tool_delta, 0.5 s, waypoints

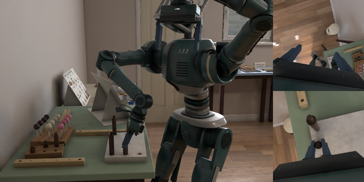R -58 496 1226, -40 92 -1, -3 0 100, 21. L 121 59 918, -11 98 -18, -88 -1 47, 110. Base. Camera 567, 0 21 98, 100 2 0

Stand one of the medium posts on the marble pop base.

R499500504500501500513 L500500500 B500500500
